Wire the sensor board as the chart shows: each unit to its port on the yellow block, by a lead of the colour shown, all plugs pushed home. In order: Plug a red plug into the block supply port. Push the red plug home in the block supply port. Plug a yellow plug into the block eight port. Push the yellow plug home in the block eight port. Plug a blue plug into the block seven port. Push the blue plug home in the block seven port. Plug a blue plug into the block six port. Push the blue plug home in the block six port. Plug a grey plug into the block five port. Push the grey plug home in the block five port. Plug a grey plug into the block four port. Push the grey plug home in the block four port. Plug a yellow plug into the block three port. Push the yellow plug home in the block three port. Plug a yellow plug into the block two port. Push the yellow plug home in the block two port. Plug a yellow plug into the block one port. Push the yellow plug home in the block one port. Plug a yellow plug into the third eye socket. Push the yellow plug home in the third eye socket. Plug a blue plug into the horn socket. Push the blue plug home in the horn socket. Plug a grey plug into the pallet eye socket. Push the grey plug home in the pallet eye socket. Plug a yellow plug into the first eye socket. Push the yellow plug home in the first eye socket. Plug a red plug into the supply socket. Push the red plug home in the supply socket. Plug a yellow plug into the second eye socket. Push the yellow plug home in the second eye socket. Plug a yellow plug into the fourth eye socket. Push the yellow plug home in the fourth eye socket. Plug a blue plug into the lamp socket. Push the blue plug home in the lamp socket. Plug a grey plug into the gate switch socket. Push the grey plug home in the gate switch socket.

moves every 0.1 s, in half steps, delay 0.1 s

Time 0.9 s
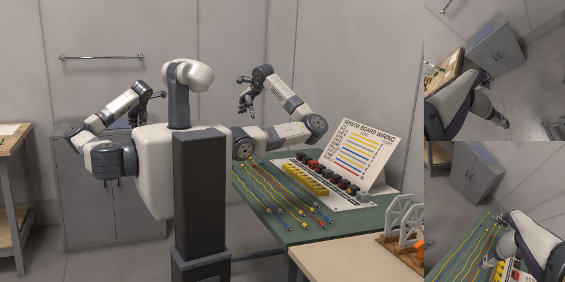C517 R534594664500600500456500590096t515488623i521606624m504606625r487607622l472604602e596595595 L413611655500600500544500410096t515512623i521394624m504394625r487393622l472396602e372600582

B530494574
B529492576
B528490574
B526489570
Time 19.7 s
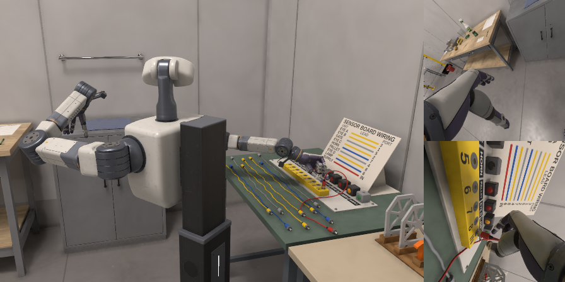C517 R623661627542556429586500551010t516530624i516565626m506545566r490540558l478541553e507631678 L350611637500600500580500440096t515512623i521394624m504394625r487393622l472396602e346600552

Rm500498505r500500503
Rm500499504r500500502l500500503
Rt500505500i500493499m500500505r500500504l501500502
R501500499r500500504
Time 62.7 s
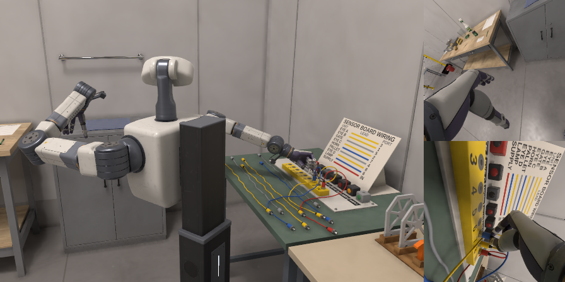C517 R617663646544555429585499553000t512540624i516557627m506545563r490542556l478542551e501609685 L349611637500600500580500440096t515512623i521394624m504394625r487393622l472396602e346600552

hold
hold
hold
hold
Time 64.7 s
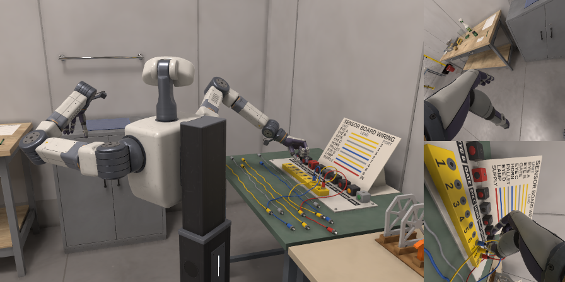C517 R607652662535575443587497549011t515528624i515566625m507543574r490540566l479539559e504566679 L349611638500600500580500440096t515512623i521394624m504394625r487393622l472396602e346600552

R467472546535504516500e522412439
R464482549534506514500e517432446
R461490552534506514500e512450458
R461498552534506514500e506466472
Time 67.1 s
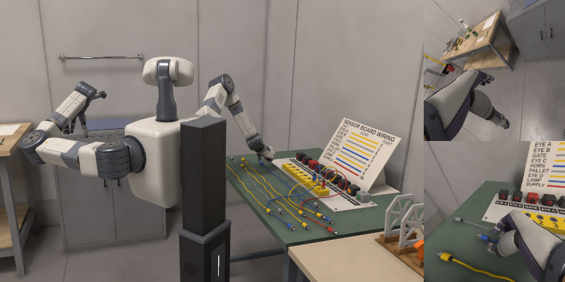C517 R567669717484578560596499526011t515528624i515565625m507543574r490540566l479539559e509565677 L350611637500600500580500440096t515512623i521394624m504394625r487393622l472396602e346600552

hold
hold
R501508513
R501518524
R503524528
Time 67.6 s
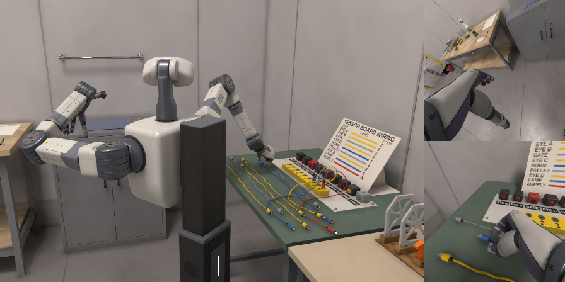C517 R567670719484578560596500526011t515528624i515565625m507543574r490540566l479539559e510566677 L350611637500600500580500440096t515512623i521394624m504394625r487393622l472396602e346600552

R504526527
R503526523
R501522513
R500518506
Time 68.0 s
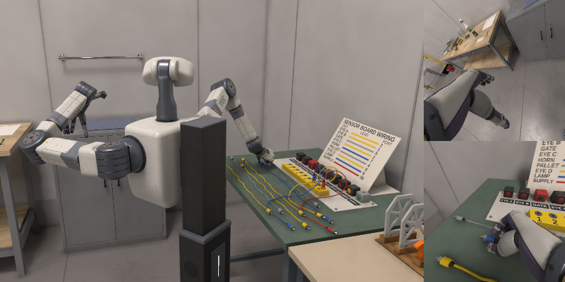C517 R568676724484579560596500526011t515528624i515565625m507543574r490540566l479539559e512571678 L350611638500600500580500440096t515512623i521394624m504394625r487393622l472396602e346600552

R500514503
R500508500
R500504500
hold
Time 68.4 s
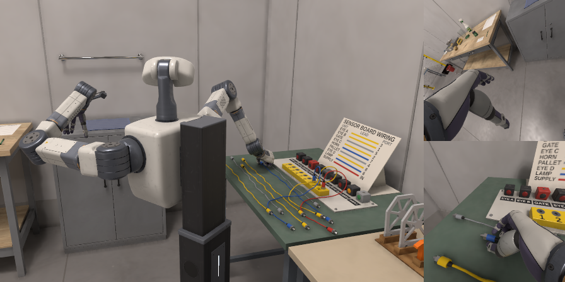C517 R568677724484578560596500526011t516529624i515565625m507543574r490540566l479539559e512572679 L350611637500600500580500440096t515512623i521394624m504394625r487393622l472396602e346600552

hold
Rt499505499i500495499m500500499r500500499l500500499
Rt500512497i502488497m500500497r500500497l501500497
Rt500517495i502484495
Ri502487496m500500497r500500497l501501497
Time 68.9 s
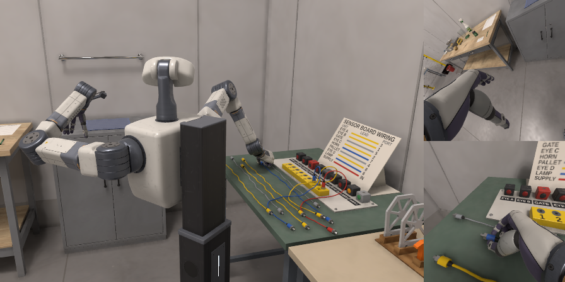C517 R568678724484578560596500526003t516534623i516560624m507543572r490540564l479539558e512572679 L350611637500600500580500440096t515512623i521394624m504394625r487393622l472396602e346600552

Rt500511497i501489497m500500497r500500497l501500497
Rt500506499i501495499m500500497r500500497l500500498
Rt499503499i500498499m500500497r500500497l500500498
Rt500505498i501496498m500500497r500500497l500500498
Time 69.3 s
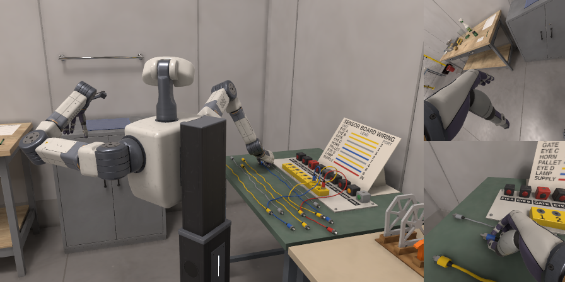C517 R568678724484578560596500526003t516534623i516560624m507543569r490540560l479539554e512572679 L350611637500600500580500440096t515512623i521394624m504394625r487393622l472396602e346600552

Rt500507498i501493498m500500497l500501498
Rt500505499i501495499m500500497r500501498l500501498
Ri500496499m500500497
Rt500506498i501494498m500501498l500501499
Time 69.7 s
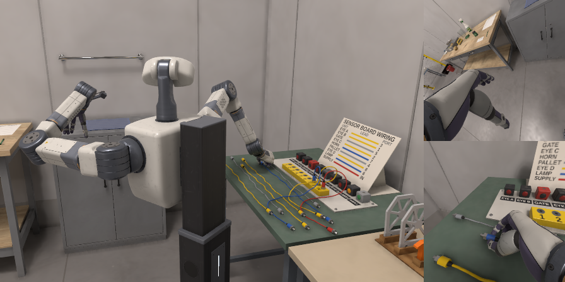C517 R568678724484578560596500526003t516534623i516560624m507543565r491540558l479540552e512572679 L350611637500600500580500440096t515512623i521394624m504394625r487393622l472396602e346600552

Rt499504499i500497499r499501499
Rt500505498i501495498l500501499
Rt500504499i501496499r499501499
Rt500502499i501498499
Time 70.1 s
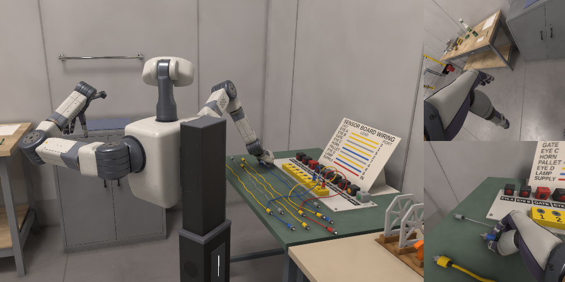C517 R568678724484578560596500526003t516534623i516560624m507544563r490541557l478541551e512572679 L350611637500600500580500440096t515512623i521394624m504394625r487393622l472396602e346600552

Rt500500501i499500500r501500501l500499501
Rt500499500i500501500r501499501
hold
hold
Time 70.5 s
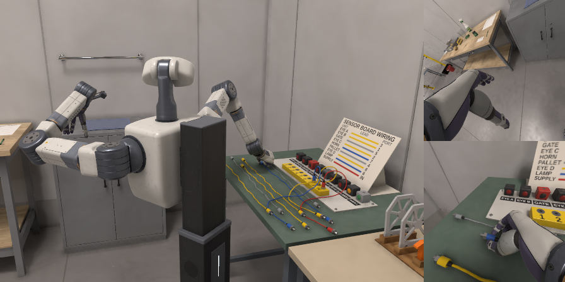C517 R568678724484578560596500526005t517533624i516561624m507544563r491541557l478541552e512572679 L350611637500600500580500440096t515512623i521394624m504394625r487393622l472396602e346600552

Ri500499500
Rt498497501i499499501m499499511r499499509l501499508
hold
Rt499502500i499500500
Rt500511497i501492497m500501500r500501499l500500499
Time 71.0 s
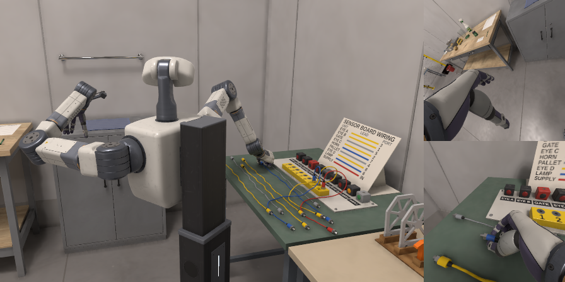C517 R568677724484578560596499526006t516531624i516561625m506543573r490540565l479539559e512572679 L350611637500600500580500440096t515512623i521394624m504394625r487393622l472396602e346600552

Rt501518495i503485495m500500497r500500497
Rt500514496i502488496l501500497
Rt500511497i502490497m500500497r500500497l501501498
Rt500512496i502488495m500500497l501501498
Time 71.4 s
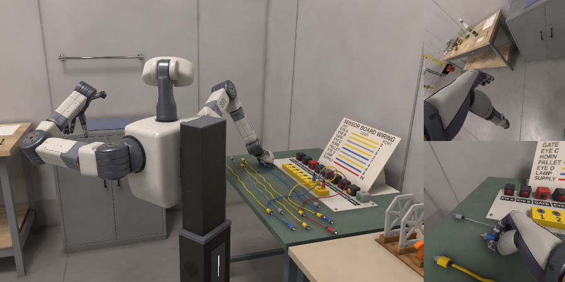C517 R568678724484578560596500526002t517535624i516559625m506543571r490540563l479539557e512572679 L349611637500600500580500440096t515512623i521394624m504394625r487393622l472396602e346600552

Rt499507498i500493498m500500497r500500497l500500498
Rt499506498i500494498m500500497r500500497l500500498
Rm500500497l500500498
Rt500508498i501492497m500500497r500501497l500501498
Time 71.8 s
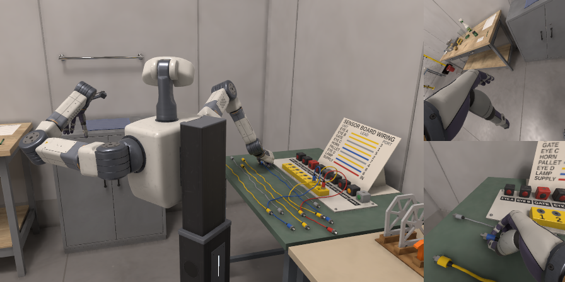C517 R568678724484578560596500526003t516534624i516560625m506544567r490540559l479540554e512572679 L349611637500600500580500440096t515512623i521394624m504394625r487393622l472396602e346600552

Rt500510497i502490496m500500497l500501498
Rt500512496i502489496
Rt500513496i502487496m500501498r500501499l500501499
R500500500i502488496l500501499
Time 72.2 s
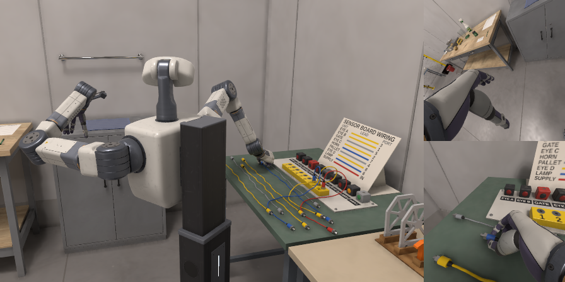C517 R568678724484578560596500526002t516534624i516559624m506544564r490541557l478541552e512572679 L350611637500600500580500440096t515512623i521394624m504394625r487393622l472396602e346600552

R501486499t500514495i502486495m500501499r500502499
R501470499497500500500t501512496i502488496
R501450496490500496500t501506498i501493498e476456490
R500434492482498493500t501505499i501495499
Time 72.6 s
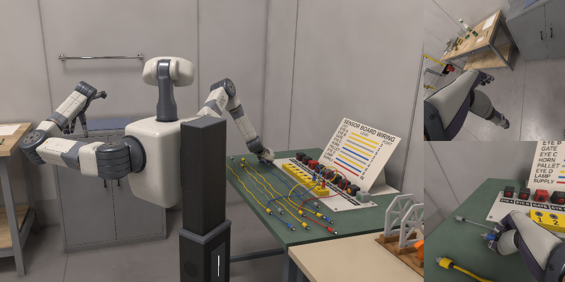C517 R568674724484580558596500526003t516535624i516560625m506545563r490543556l478542551e511570678 L350611638500600500580500440096t515512623i521394624m504394625r487393622l472396602e346600552

R502424484475496488500
R504420473469494486500
R507428462466494486500t500507498i501492497
R510438451466496486500t500509498i501490497
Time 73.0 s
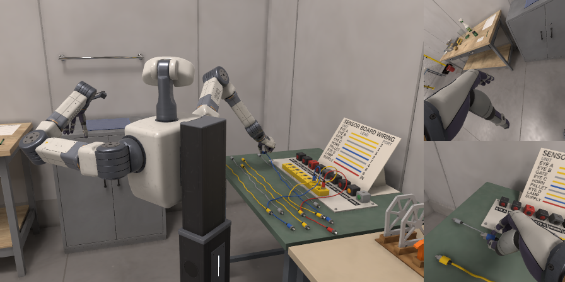C517 R569658719490591541595497530003t516534624i516560625m506545563r490543556l478542551e502556674 L349611638500600500580500440096t515512623i521394624m504394625r487393622l472396602e346600552

R512450441466496486500t501507498i501492498
R513460434465494484500i501494498
R513474428465494484500t501508497i501492497
R513482425466494486500t500506498i501493498
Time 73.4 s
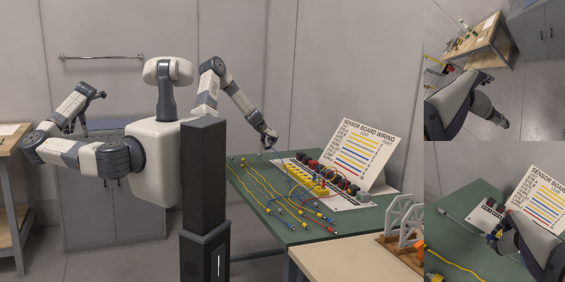C517 R572648704500599517594494535003t516534624i516560625m506545563r490543556l478542551e498544666 L350611637500600500580500440096t515512623i521394624m504394625r487393622l472396602e346600552

R513488425466496486500
R515490424466496486500
R518492424466496486500
R518492427466494486500
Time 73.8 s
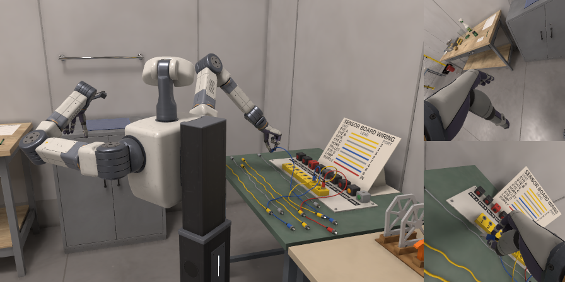C517 R576646687510599493592493539003t516534624i516560625m506545563r490543556l478542551e494541664 L350611637500600500580500440096t515512623i521394624m504394625r487393622l472396602e346600552

R523492427465494484500
R532494430465496484500
R542498437466496486500
R553502442466496486500
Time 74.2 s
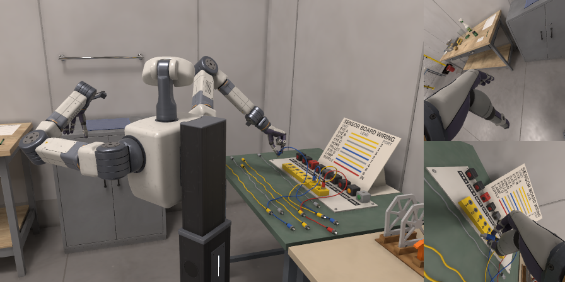C517 R582644671522592469589494544003t516534624i516560625m506545563r490543556l478542551e490545668 L349611637500600500580500440096t515512623i521394624m504394625r487393622l472396602e346600552

R563506452466494486500t501507498
R570508462466494486500t501509498i501491497
R574512472465496484500t502511497i502489496
R575518479465496484500t502513496i502487495
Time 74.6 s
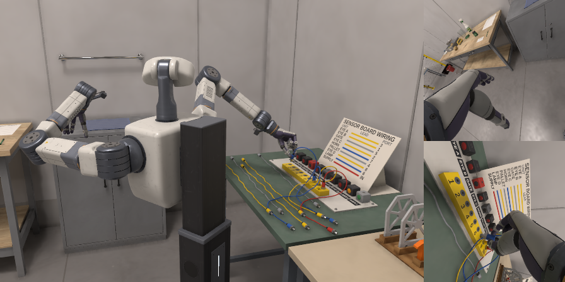C517 R596645660532579448587496549003t516534624i516560625m506545563r490543556l478542551e493556675 L350611638500600500580500440096t515512623i521394624m504394625r487393622l472396602e346600552

R572530485466494486500t502514495i503486495
R567540488469494486500t501516494i502485494
R551546492476496487500
R533548496483496491500
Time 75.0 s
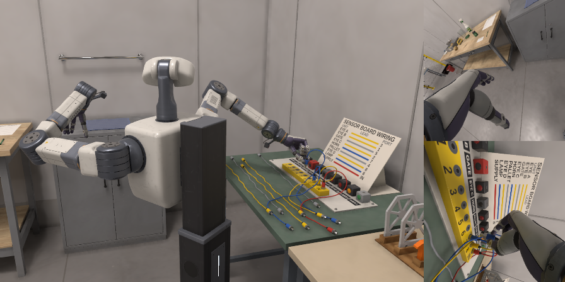C517 R611651656542561432585500552002t516535624i516559625m506545563r490543556l478542551e501574682 L350611637500600500580500440096t515512623i521394624m504394625r487393622l472396602e346600552

R516538499493498496500
R507526499t501510497i502490497
R501514499t501505498i501494498
R500506500
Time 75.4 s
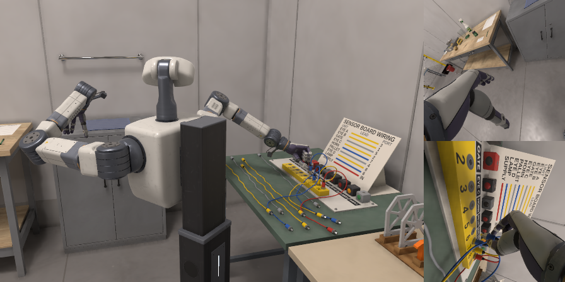C517 R614658656544556430585500553002t516535624i516560625m506545563r490543556l478542551e504587684 L350611637500600500580500440096t515512623i521394624m504394625r487393622l472396602e346600552

R499500501
hold
hold
R500500500
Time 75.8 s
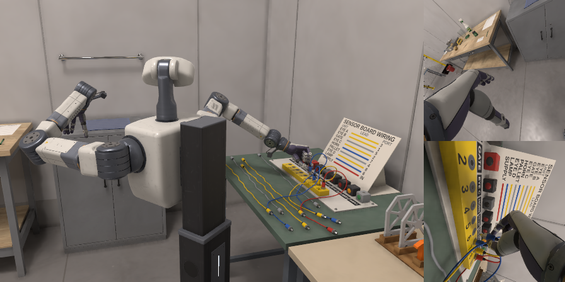C517 R614658656544556430585500553003t517534624i516560625m506545563r490543556l478542551e503588684 L350611638500600500580500440096t515512623i521394624m504394625r487393622l472396602e346600552

hold
hold
hold
hold
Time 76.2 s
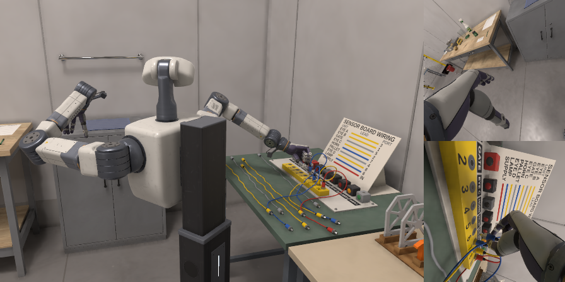C517 R614659656544556430585500553003t517534624i516560625m506545563r490543556l478542551e503588684 L350611637500600500580500440096t515512623i521394624m504394625r487393622l472396602e346600552

hold
R501508501
R501516501
R501520501
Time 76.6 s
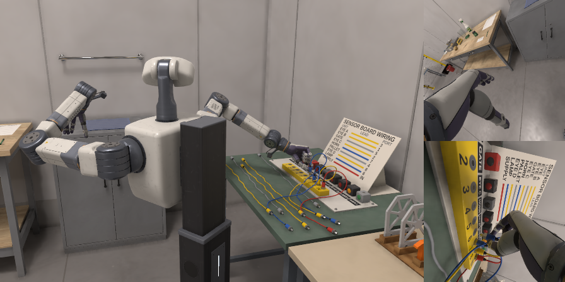C517 R614660656544556430585500553003t517534624i516560625m506545563r490543556l478542551e504589685 L350611637500600500580500440096t515512623i521394624m504394625r487393622l472396602e346600552

R501518501e497524503
R501516501
R500512500
R500510500
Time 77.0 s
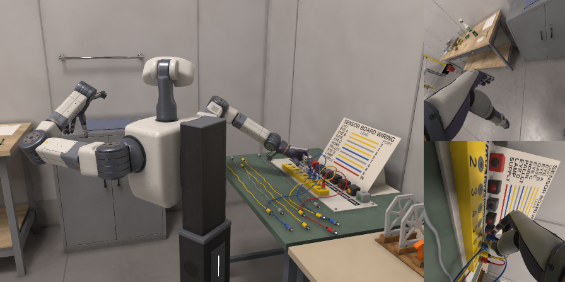C517 R615663656544556430585500553003t517534624i516560625m506545563r490543556l478542551e503592685 L350611638500600500580500440096t515512623i521394624m504394625r487393622l472396602e346600552

R500508500
hold
Rt501508498i501493498
Rt501510498i501491498
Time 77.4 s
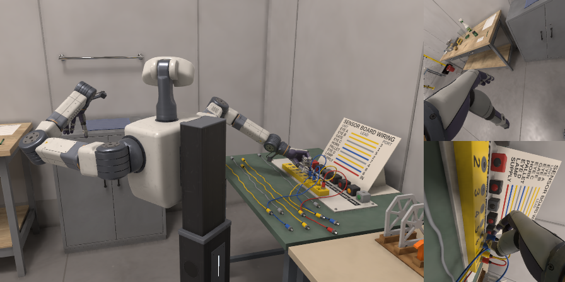C517 R614664656544556430585500553003t516534623i516560625m506545563r490543556l478542551e504594685 L349611637500600500580500440096t515512623i521394624m504394625r487393622l472396602e346600552

Rt501511497i501490497
Rt502512497i502487496
Rt502514495i502485494
Rt503515495i503484494
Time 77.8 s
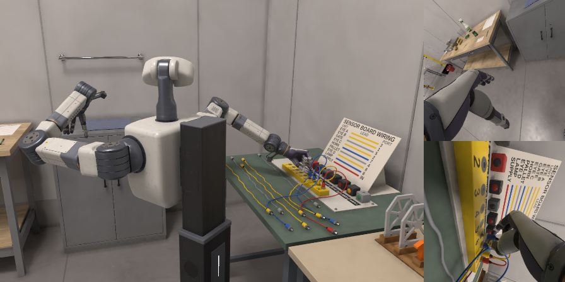C517 R614664656544556430585500553002t516535624i516560625m506545563r490543556l478542551e504594685 L349611637500600500580500440096t515512623i521394624m504394625r487393622l472396602e346600552

hold
hold
R500506500
R500508500
R500510500
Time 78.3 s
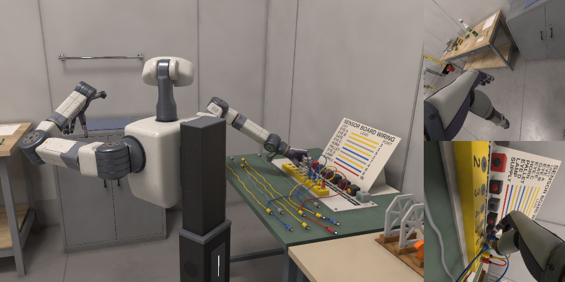C517 R614664656544556430585500553002t516535624i516559625m506545563r490543556l478542551e503594685 L349611637500600500580500440096t515512623i521394624m504394625r487393622l472396602e346600552

R500510500
hold
hold
hold
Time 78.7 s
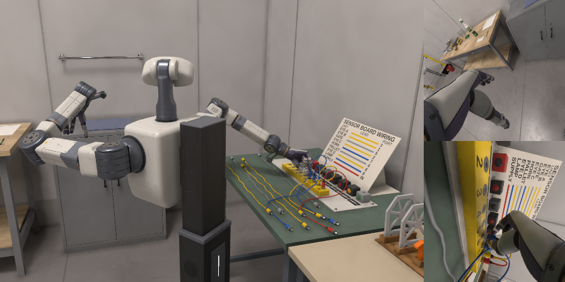C517 R614665656544556430585500553002t516535624i516560625m506545563r490543556l478542551e503595685 L349611637500600500580500440096t515512623i521394624m504394625r487393622l472396602e346600552

hold
hold
R500504500t502508498i501492498
R500502500t501500500i500499500
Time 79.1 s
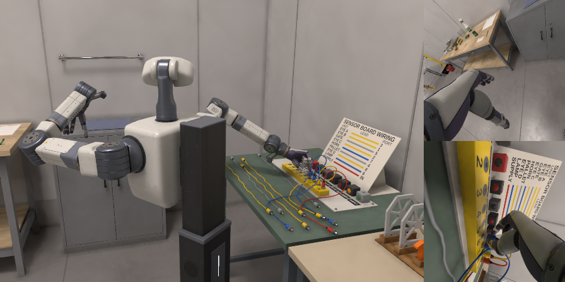C517 R614665656544556430585500553002t516535624i516560625m506545563r490543556l478542551e503595685 L349611637500600500580500440096t515512623i521394624m504394625r487393622l472396602e346600552

R501494499t500498500i500502500
R501484496t500497500i500503500
R501478493
R500478494
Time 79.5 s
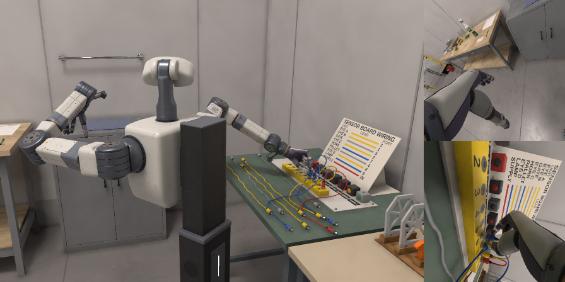C517 R615664656544556430585500553006t516533624i516562625m506545563r490543556l478542551e503593685 L350611638500600500580500440096t515512623i521394624m504394625r487393622l472396602e346600552

R500486497
Rt500498500m500499504r500500503l501498502
Ri499501500r500499504l500499502
Rt499498500m500499508r500498507l500498505
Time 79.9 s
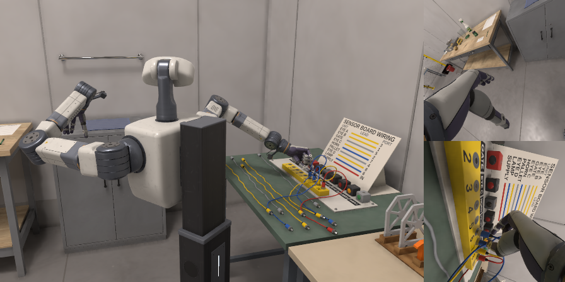C517 R615661655544556430585500553008t516531624i516563625m506545563r490543557l478542551e503591685 L350611637500600500580500440096t515512623i521394624m504394625r487393622l472396602e346600552

Rm500500505l500499503
Rm500500503r499501503l501498504
Rt500499500m500500502r500500502l501499503
Rm500500502r500500502
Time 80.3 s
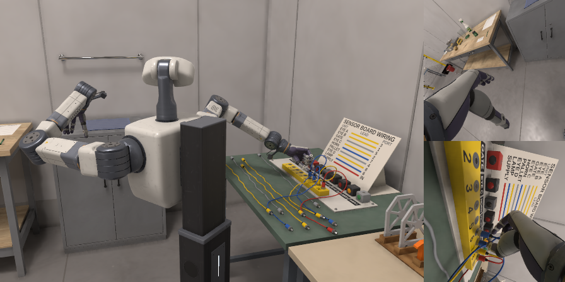C517 R615661655544556430585500553010t515530624i515565625m507543570r490541563l479539557e503591685 L350611637500600500580500440096t515512623i521394624m504394625r487393622l472396602e346600552

Rm500500502l500500502
Rm500500502r500499501
Rm500500502r500499501
hold
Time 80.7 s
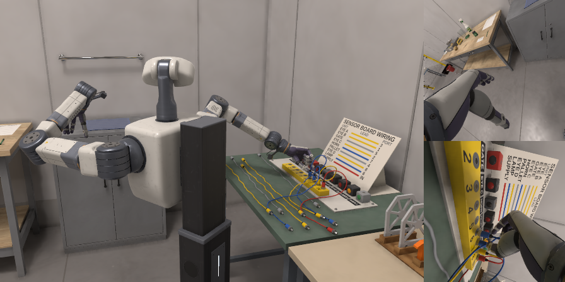C517 R615661655544556430585500553010t515529624i515565625m507543572r490541565l479539559e503591685 L350611637500600500580500440096t515512623i521394624m504394625r487393622l472396602e346600552

hold
Ri500498500
R499498501t500504500i501495500
R497498503i501495500
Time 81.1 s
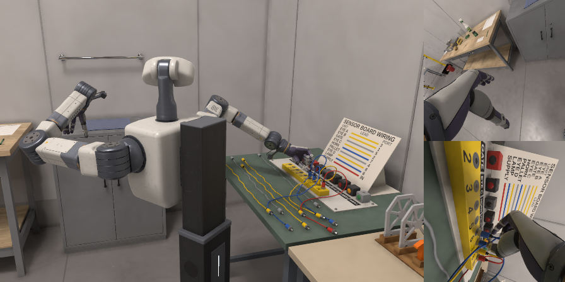C517 R615661655544556430585500553010t515529624i515564626m507543574r490540566l478539559e503591685 L350611637500600500580500440096t515512623i521394624m504394625r487393622l472396602e346600552

Ri501494500
Rt500503500i500495500
R501504501t500503501i500494500
R500508500i500499500
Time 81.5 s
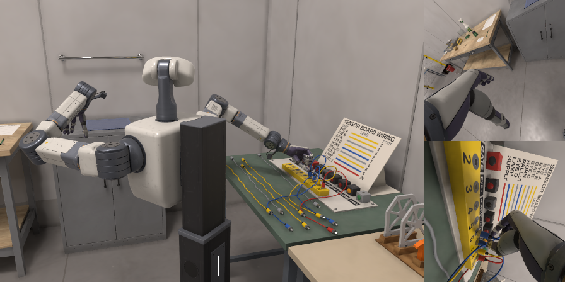C517 R614660656544556430585500553002t515534624i516557626m507543574r490540566l478539559e503591685 L350611637500600500580500440096t515512623i521394624m504394625r487393622l472396602e346600552

R501512499t500504500
R501512499t500506499
R500514500t500502499i500497499
R499518501t501507498i502488497m500500499r500500499
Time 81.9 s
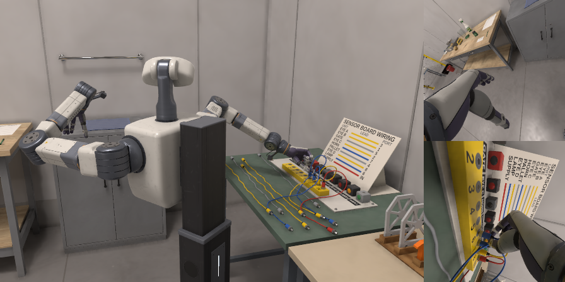C517 R615662655544556430585500553000t514537624i516559626m507543574r490540566l478539559e503593685 L349611637500600500580500440096t515512623i521394624m504394625r487393622l472396602e346600552

R499520501t503513496i504480493m500500497r500500497l501501498
R499522501t503517494i504477491
R499518501t502519493m500500497r500500497l501501497
Rm500500497r500500497
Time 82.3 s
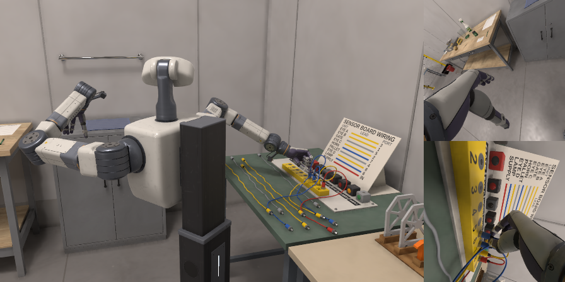C517 R615663656545555430585499553000t515538624i518556626m507543571r490540563l479539557e503595685 L349611637500600500580500440096t515512623i521394624m504394625r487393622l472396602e346600552

Rt502518493m500500497r500500497l500500498
Rm500500497r500500497l500500498
Ri502479491
R497512500t501511496i501486494m499500500r500501500l501500500
R497510500t500499499i498498498m500500505r500501503l500500503
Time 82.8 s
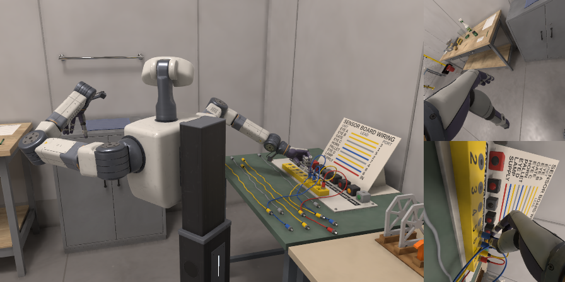C517 R615663656545555430585499553000t515539624i519557626m507543567r490540560l479540554e503595685 L349611637500600500580500440096t515512623i521394624m504394625r487393622l472396602e346600552

R496508504t498491500i495507499m500500506r500499504
R494500506t500489500i498509499m500500506
R493494510t501490501i499509500m500500502r500500502l500500502
R489486517t500496500i499504500m500500501r500500502
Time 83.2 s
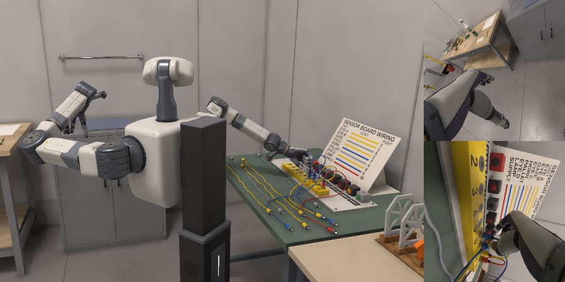C517 R614663656544556430585500553006t515532624i515562625m506543573r490539563l479540557e503593685 L350611638500600500580500440096t515512623i521394624m504394625r487393622l472396602e346600552

R481476532503500503500i500501500l500500502
R473468546510502504500t500501500i500499500r500500502
R470460555520504509500
R468456559528504512500l500499501
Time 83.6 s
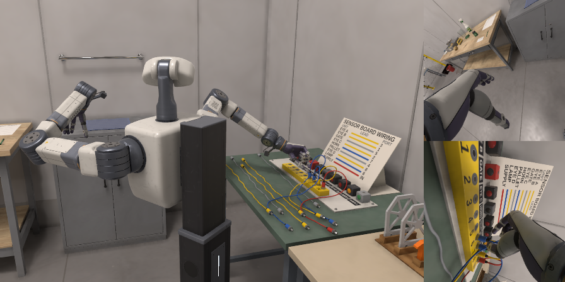C517 R609658664542561433585499553012t515528624i515566625m507543574r490540566l478540559e503576682 L350611638500600500580500440096t515512623i521394624m504394625r487393622l472396602e346600552

R471458559534506514500
R471460562535506516500
R470464566535506516500
R468468568534506514500
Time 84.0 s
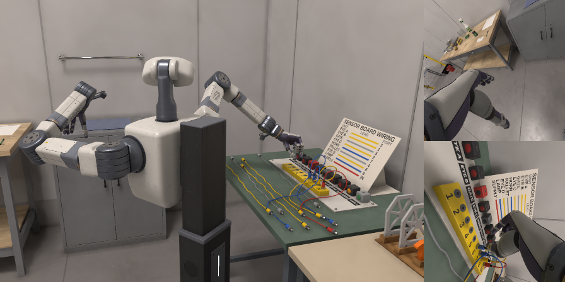C517 R603650676534577446587496549011t515528624i515566625m507543574r490540566l478539560e505560676 L349611637500600500580500440096t515512623i521394624m504394625r487393622l472396602e346600552

R468476570535506516500
R468484570535506516500
R467494572535506516500
R467502572535506513500
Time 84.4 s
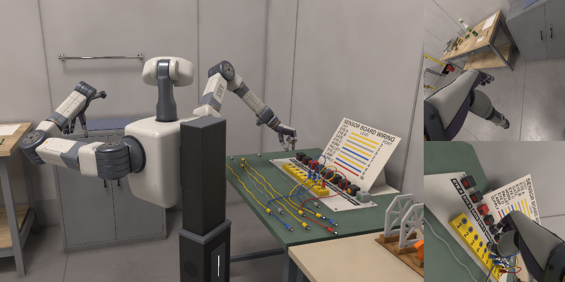C517 R596645692522592467590494544011t515528624i515566625m507543574r490540566l478539560e509548667 L349611637500600500580500440096t515512623i521394624m504394625r487393622l472396602e346600552

R465508573537506514500
R465514573535506516500
R467516572535504516500
R467518569535504516500
